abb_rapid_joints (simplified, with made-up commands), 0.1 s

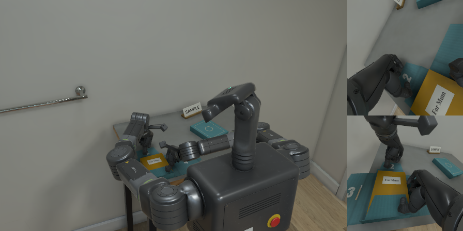R joints 72 23 -89 108 22 -87 121, 506 -4 23, 22 32 -92, 89 -46 6, 27, tips 16 18 106, 16 76 108, 6 43 74, -10 40 66, -21 39 59. L joints 80 7 -78 45 72 -61 2, 646 24 4, -16 12 -98, -79 58 20, 28, tips 16 -18 107, 16 -79 108, 6 -44 75, -10 -40 66, -21 -39 59. Torso joints 244. Base. Camera -581 545 1073, 74 -39 -55, -46 -89 3
T_ROB_R: MoveAbsJ [72.3,22.6,-88.9,108.1,22.4,-87.3,121.2], v10, fine, tool0;
T_ROB_R: g_MoveTo 26.6;
T_ROB_R: Set_thumb [16.0,18.0,106.3];
T_ROB_R: Set_index [16.1,76.1,107.5];
T_ROB_R: Set_middle [6.5,43.1,73.9];
T_ROB_R: Set_ring [-10.0,39.9,66.2];
T_ROB_R: Set_little [-21.0,38.9,59.2];
T_ROB_L: MoveAbsJ [80.0,6.8,-78.4,45.2,71.9,-60.9,1.6], v10, fine, tool0;
T_ROB_L: g_MoveTo 28.4;
T_ROB_L: Set_thumb [15.8,-18.1,106.6];
T_ROB_L: Set_index [15.7,-78.9,108.3];
T_ROB_L: Set_middle [6.0,-43.9,74.5];
T_ROB_L: Set_ring [-9.9,-40.1,66.3];
T_ROB_L: Set_little [-21.0,-38.8,59.4];
Set_torso [244.2];
Set_base [0.0,0.0,0.0];

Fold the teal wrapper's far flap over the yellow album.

T_ROB_R: MoveAbsJ [71.6,22.2,-90.1,107.4,20.6,-87.3,121.8], v80, fine, tool0;
T_ROB_R: g_MoveTo 27.0;
T_ROB_R: Set_thumb [12.3,17.7,107.5];
T_ROB_R: Set_index [16.4,75.5,107.2];
T_ROB_R: Set_middle [6.7,43.2,74.0];
T_ROB_R: Set_ring [-10.1,40.0,66.8];
T_ROB_R: Set_little [-20.7,38.8,59.2];
T_ROB_L: MoveAbsJ [80.7,7.3,-78.1,46.6,72.1,-62.1,2.0], v60, fine, tool0;
T_ROB_L: g_MoveTo 24.5;
T_ROB_L: Set_thumb [15.9,-18.0,106.6];
T_ROB_L: Set_index [16.7,-70.9,106.3];
T_ROB_L: Set_middle [6.0,-43.4,74.3];
T_ROB_L: Set_ring [-9.3,-40.2,66.3];
T_ROB_L: Set_little [-21.5,-38.8,59.3];
Set_base [-0.1,0.0,0.0];
